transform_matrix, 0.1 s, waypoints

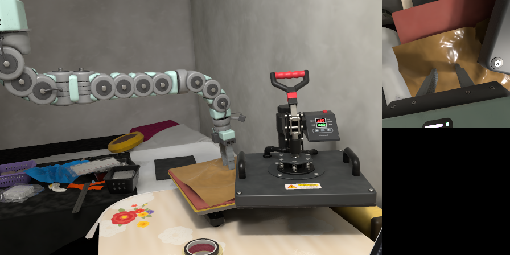R 820 91 869, 10 1 -99, 10 -99 0, 46. Base. Camera 423 -1310 1382, 18 95 -24, 98 -20 -8
matrix: 0.990 0.103 0.100 0.820 0.102 -0.995 0.010 0.091 0.100 0.001 -0.995 0.869; gripper: 0.046
base: 0.000 0.000 0.000

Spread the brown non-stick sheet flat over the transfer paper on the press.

matrix: 0.991 0.087 0.101 0.822 0.086 -0.996 0.008 0.085 0.101 0.001 -0.995 0.869
